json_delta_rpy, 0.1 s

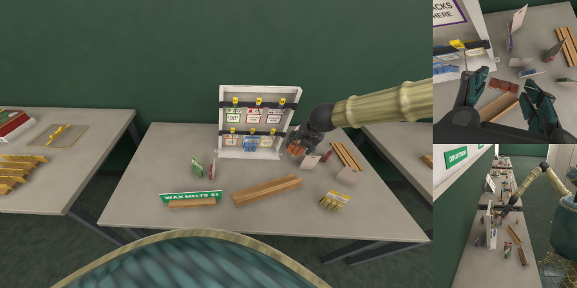R 726 14 195, 42 10 -90, 5 -99 -9, 72. Base. Head 33 45. Camera 118 44 687, 59 39 -71, 55 -84 0

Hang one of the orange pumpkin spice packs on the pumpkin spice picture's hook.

{"arm": {"position": {"x": -21.9, "y": 8.0, "z": -4.2}, "rotation": {"roll": 0.0, "pitch": -0.2, "yaw": 3.8}, "grip": 0.61}}
